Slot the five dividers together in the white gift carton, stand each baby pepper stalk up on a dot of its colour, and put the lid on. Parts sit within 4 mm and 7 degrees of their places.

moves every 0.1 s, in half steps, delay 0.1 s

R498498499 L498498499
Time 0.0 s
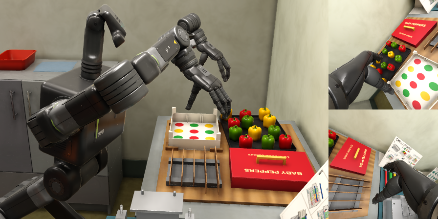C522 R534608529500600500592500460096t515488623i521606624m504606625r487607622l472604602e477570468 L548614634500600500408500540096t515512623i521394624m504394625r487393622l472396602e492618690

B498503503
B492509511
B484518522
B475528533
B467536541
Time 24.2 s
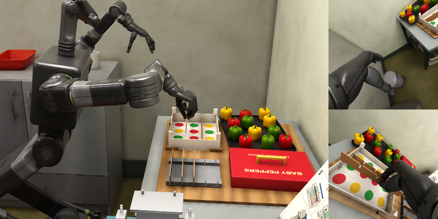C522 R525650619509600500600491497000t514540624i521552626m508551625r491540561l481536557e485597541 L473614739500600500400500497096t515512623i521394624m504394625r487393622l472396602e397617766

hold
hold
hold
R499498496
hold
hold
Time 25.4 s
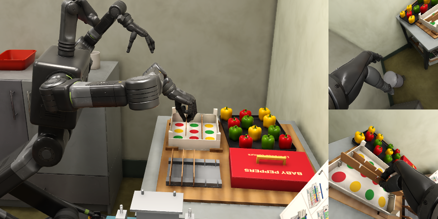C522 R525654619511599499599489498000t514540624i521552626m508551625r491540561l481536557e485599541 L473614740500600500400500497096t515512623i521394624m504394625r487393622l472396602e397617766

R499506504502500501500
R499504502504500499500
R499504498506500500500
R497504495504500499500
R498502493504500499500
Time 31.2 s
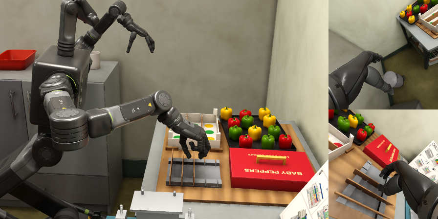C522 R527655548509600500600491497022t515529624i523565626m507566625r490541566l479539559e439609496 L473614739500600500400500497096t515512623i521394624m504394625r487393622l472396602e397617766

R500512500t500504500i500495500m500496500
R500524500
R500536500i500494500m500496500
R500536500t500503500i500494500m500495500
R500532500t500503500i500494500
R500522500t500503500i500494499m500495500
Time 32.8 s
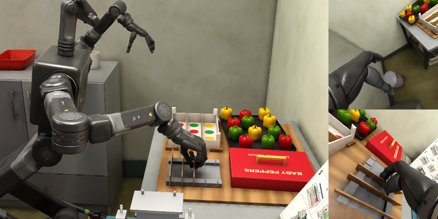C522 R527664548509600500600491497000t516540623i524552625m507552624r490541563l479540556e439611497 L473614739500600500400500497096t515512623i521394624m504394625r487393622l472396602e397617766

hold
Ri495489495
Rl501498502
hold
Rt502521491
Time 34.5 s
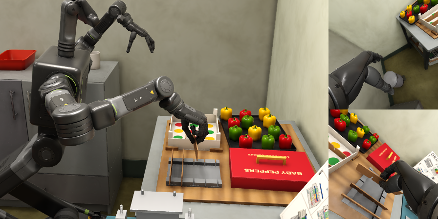C522 R528642558509600501599491513000t515540623i522552625m507552623r490540561l480536557e444605499 L473614739500600500400500497096t515512623i521394624m504394625r487393622l472396602e397618766

R506480578500460500500e540480521
R506492578500460500500
R506496578500460500500
R506498580500460500500
R506498580502460499500
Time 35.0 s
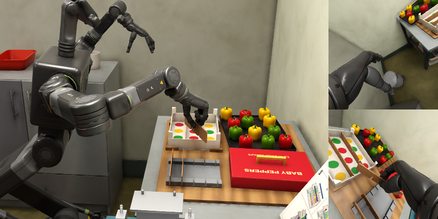C522 R530639578508600503589492546000t515540623i522552625m507552623r490540561l480536557e455601505 L473614739500600500400500497096t515512623i521394624m504394625r487393622l472396602e398618766

R504500578502460501500
R504500578502460501500e545492535
R504498578500462500500
R506498578501462498500
R506500580501460498500
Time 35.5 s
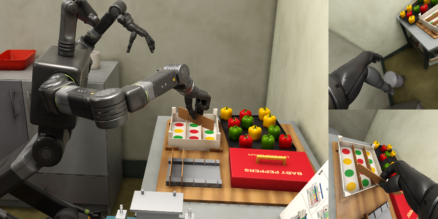C522 R531639598506600506568492573000t515540623i522552625m507552623r490540561l480536557e466600514 L473614740500600500400500497096t515512623i521394624m504394625r487393622l472396602e397617766

R506500578502460501500
R504498578502460501500
R504498578500460500500e549506558
R504498578501460498500e547502564
R504500578501462498500
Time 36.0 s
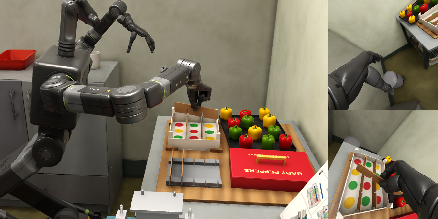C522 R533640616504600507543492590000t515540623i522552625m507552623r490540561l480536557e477602525 L473614740500600500400500497096t515512623i521394624m504394625r487393622l472396602e397618766

R504504578500462500500
R504514578500462500500
R505520574502462501500
R502532561502468499500
R503540544501476498500
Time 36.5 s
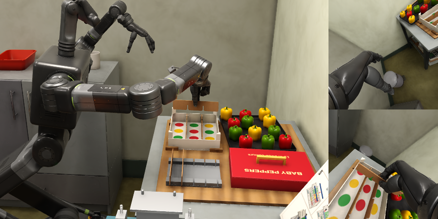C522 R534644637501600509509491599000t515540623i522552625m507552623r490540561l480536557e489608547 L473614740500600500400500497096t515512623i521394624m504394625r487393622l472396602e397617766

R500538523
R497528510500494500500
R498516499e501504502
hold
hold
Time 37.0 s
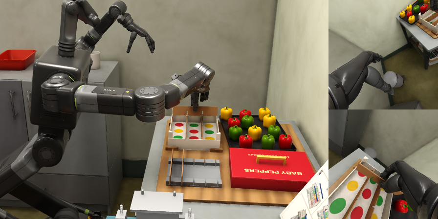C522 R535651640500600509502491600000t515540623i522552625m507552623r490540561l480536557e490611550 L473614740500600500400500497096t515512623i521394624m504394625r487393622l472396602e398618766

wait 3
R497498497
R497498495
hold
R497498497
hold
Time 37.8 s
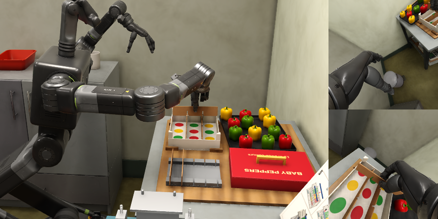C522 R535650640500600509503491600000t515540623i522552625m507552623r490540561l480536557e490611550 L473614740500600500400500497096t515512623i521394624m504394625r487393622l472396602e398618766

hold
R498506499501500502500
R498516499500498506500
R498526499
R498528499
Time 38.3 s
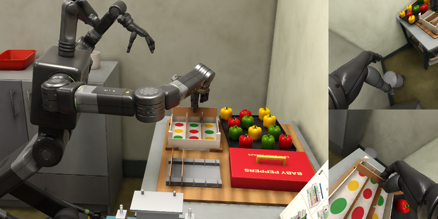C522 R534652640498600509502491600000t515540623i522552625m507552623r490540561l480536557e490612550 L473614740500600500400500497096t515512623i521394624m504394625r487393622l472396602e397618766

R498530499
R497530497
R499530498
R499530498
R499528498
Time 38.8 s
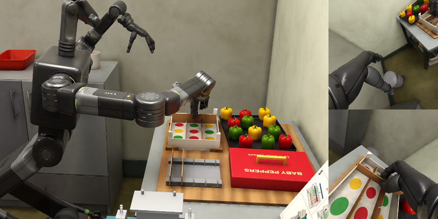C522 R534661640497600509502491600000t515540623i522552625m507552623r490540561l480536557e490618551 L473614740500600500400500497096t515512623i521394624m504394625r487393622l472396602e397618766

R499524498
R498514499
hold
hold
hold
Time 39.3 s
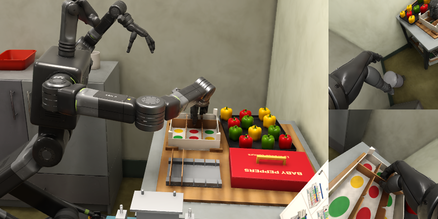C522 R534665640497600509502491600000t515540623i522552625m507552623r490540561l480536557e490620551 L473614740500600500400500497096t515512623i521394624m504394625r487393622l472396602e398618766

hold
R499498498t502516493i499491496m499493496l500499500
Rt501506498i500497499m500498499l500500501
Rt500499500i500501500m500501500l500501500e500494500
Rt500499500i499501500m500501500l500501500
Rt500498500i499502500m500502500
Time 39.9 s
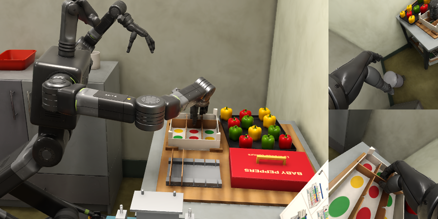C522 R534665640498600509502491600001t516538623i522554625m507553624r490541561l480536557e490619551 L473614740500600500400500497096t515512623i521394624m504394625r487393622l472396602e397618766

Rt500498500i499502500m500502500l501500500
Rt500494500i500507500m500507500r500500501l501500501
R499496498t500492501i501510500m500510501r500500502l500501501
R499480498m499509501r500500503
R497458497i501505500r500500503
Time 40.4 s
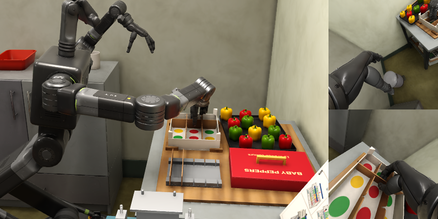C522 R534665640497600509502491600016t515531624i522562625m507561624r490541562l479537558e490619551 L473614740500600500400500497096t515512623i521394624m504394625r487393622l472396602e397618766

R495430486500506500500i501502500l500501501
R493416471500514500500r500500502e490450468
R489424447501526498500m500501500r500500502e479450440
R486448428501534498500l500501501e465458420
R483472415500540500500e457470412
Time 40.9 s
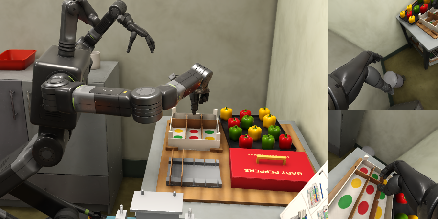C522 R532648631500600509517491598022t515529624i523565625m507565625r490540566l479538559e486609540 L473614740500600500400500497096t515512623i521394624m504394625r487393622l472396602e397618766

R484482413500542500500e452476415
R483492415500542500500e449480420
R483496417500542500500e445484425
R483498417500542500500e442482431
R483498415500542500500
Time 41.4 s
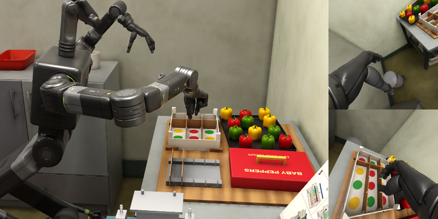C522 R529646610503600508551491586022t515529624i523565625m507565625r490541566l479539560e473604520 L473614740500600500400500497096t515512623i521394624m504394625r487393622l472396602e397618766

R483496415500540500500
R483500415500540500500
R483498415498542499500
R485498417498542499500
R485498417498542499500
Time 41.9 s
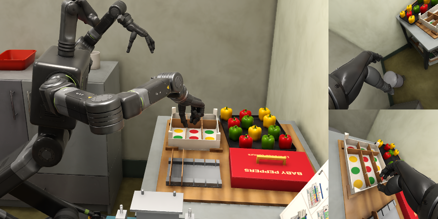C522 R525646590507600506578491562022t515529624i523565625m507565625r490541566l479539560e458603507 L473614740500600500400500497096t515512623i521394624m504394625r487393622l472396602e397618766

R485498417500542500500
R485498415500542500500
R485500415500542500500
R485502417498542501500e446504471
R485504417498540501500
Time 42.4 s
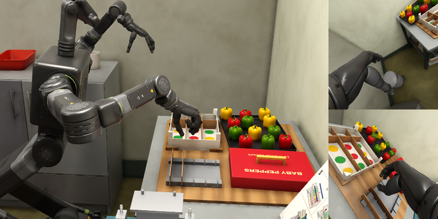C522 R521646569509600504595491531022t515529624i523565625m507565625r490541566l479539560e444606499 L473614739500600500400500497096t515512623i521394624m504394625r487393622l472396602e397618766

R486506420498540499500
R486512420498540499500
R487524430500536500500
R490532444499528502500
R495536465499516502500
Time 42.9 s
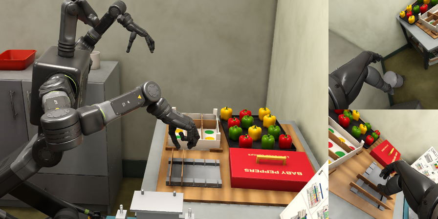C522 R518651551509600500600491500022t515529624i523565625m507565625r490541566l479539560e433609495 L473614739500600500400500497096t515512623i521394624m504394625r487393622l472396602e397618766

R498530485
R499520498498502499500
hold
hold
R500498500
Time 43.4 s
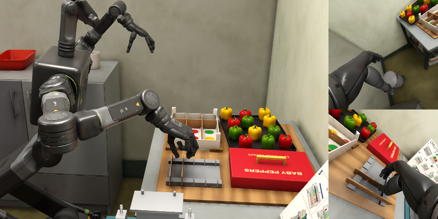C522 R518655549509600499600491497022t515529624i523565625m507565625r490541566l479539560e432610494 L473614739500600500400500497096t515512623i521394624m504394625r487393622l472396602e397618766

hold
hold
hold
R502498501
hold
R502500501
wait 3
R500510500t500505500i500496500m500496500
R500524500
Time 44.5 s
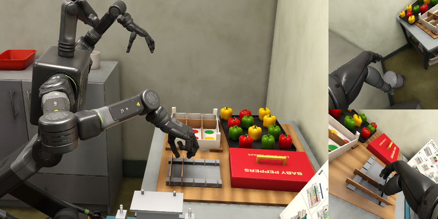C522 R518655549509600499600491497022t515529624i523565625m507565625r490541566l479539560e433610494 L473614739500600500400500497096t515512623i521394624m504394625r487393622l472396602e397618766

R500534500i500496500m500496500
R500536500t499504500i500496500m500496500
R500530500t499504500i500496500m500496500
R499524498t500504500i500496500m500496500
R501512498t500504500i500496500m500496500
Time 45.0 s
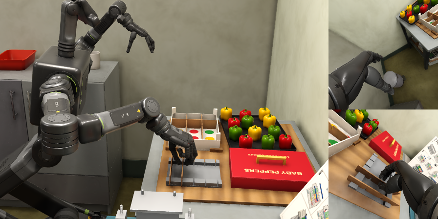C522 R518663549509600499600491497008t515536624i523558625m507559625r490541566l479539560e433612494 L473614739500600500400500497096t515512623i521394624m504394625r487393622l472396602e397618766

Rt500504500i500496500m500496500
R500498500t500504500i500495500m500496500
Rt500505500i500495500m500495500
Rt500502500i500499500m499500500
Rt501512496i499496498m499497498r500500499l500501499
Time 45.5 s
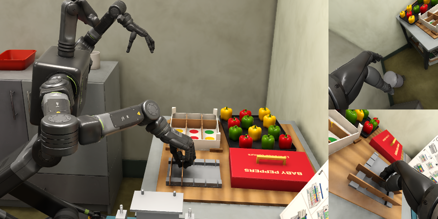C522 R518664549509600499600491497000t515539625i524554626m507554626r490541566l479539560e433612494 L473614739500600500400500497096t515512623i521394624m504394625r487393622l472396602e397618766

Rt502522490i497491495m499492495r500500497l501500497
Rt503527487i497487494m499488493
Rt503525488r500500497l501500497
Rl502498500
hold
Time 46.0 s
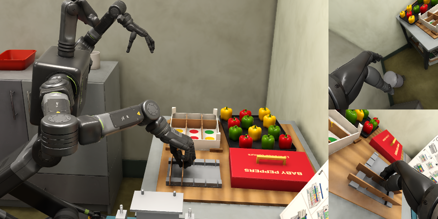C522 R518664549509600499600491497000t515542624i524554625m505554625r490540563l479539556e433612494 L473614739500600500400500497096t515512623i521394624m504394625r487393622l472396602e397618766

hold
Ri496487494l501498502
hold
Rt503524489l501499501
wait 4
R500480500
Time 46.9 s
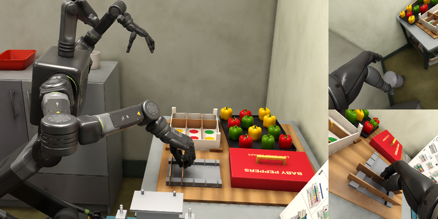C522 R518664549509600499600491497000t514542624i522554625m505554625r490540562l481536558e433612494 L473614739500600500400500497096t515512623i521394624m504394625r487393622l472396602e397618766

R500456500
R501426504500498500500
R503408511502492501500e508476502
R508408531500480500500e521470508
R511420551500468500500
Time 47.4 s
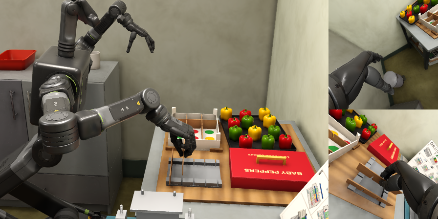C522 R518649551509600500600491500000t514542624i522554625m505554624r490540562l481536558e434608495 L473614739500600500400500497096t515512623i521394624m504394625r487393622l472396602e397618766

R514446566500460500500
R514466570500458500500
R514486570500458500500
R513494570502458501500
R513498568502458501500
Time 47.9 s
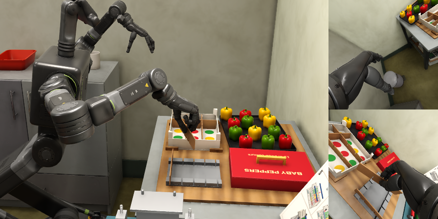C522 R521639566509600502595491530000t514542624i522554625m505554624r490540562l481535558e443604498 L473614739500600500400500497096t515512623i521394624m504394625r487393622l472396602e397618766

R515498568500458500500
R515500568500458500500e547484527
R513500570500458500500
R513498568502458499500
R513500568502458501500
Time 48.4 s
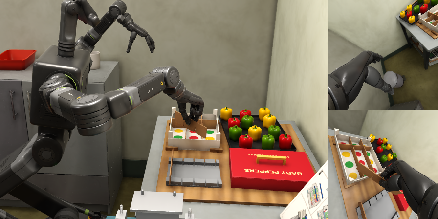C522 R525639583507600505578492562000t514542624i522554625m505554624r490540562l481536558e454601505 L473614739500600500400500497096t515512623i521394624m504394625r487393622l472396602e397617766

R513498568502458501500
R514498570500456500500
R514498570501456498500
R513500568501458498500
R511502567500458500500e552506555
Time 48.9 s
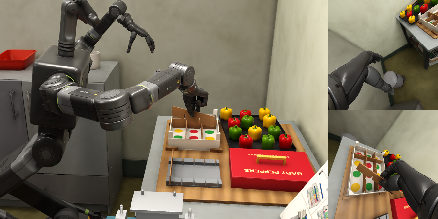C522 R529639603504600508547491588000t514542624i522554625m505554624r490540562l481536558e471603518 L473614740500600500400500497096t515512623i521394624m504394625r487393622l472396602e397617766

R513504568500458500500e552506561
R513508568502458501500
R514518566502460499500
R510532554501466498500
R507542543501472498500
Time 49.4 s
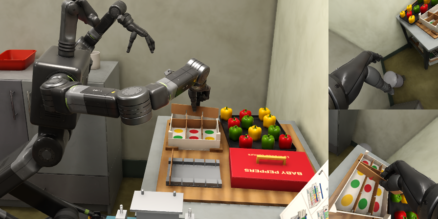C522 R532642620501600509513491599000t514542624i522554625m505554624r490540562l481536558e483607534 L473614740500600500400500497096t515512623i521394624m504394625r487393622l472396602e397618766

R504540524500484500500
R500532508500492500500
R498518499
hold
hold
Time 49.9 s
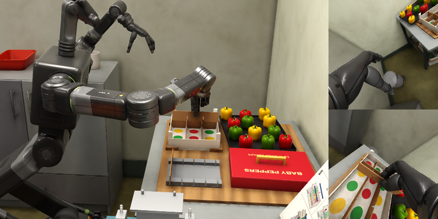C522 R533650624500600509503491600000t514542624i522554625m505554624r490540562l481535558e485611538 L473614740500600500400500497096t515512623i521394624m504394625r487393622l472396602e397618766

R499498498
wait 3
R497498497
hold
R497498497
hold
hold
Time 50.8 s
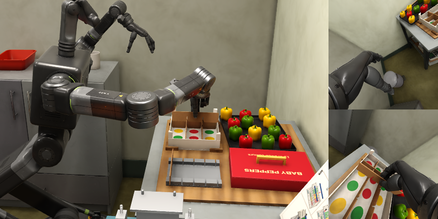C522 R533650624500600509503491600000t514542624i522554625m505554624r490540562l481535558e485611537 L473614740500600500400500497096t515512623i521394624m504394625r487393622l472396602e397618766

R495508495502500501500
R493518494504498501500e494508490
R495528495
R499528498
R499530498
R499528498
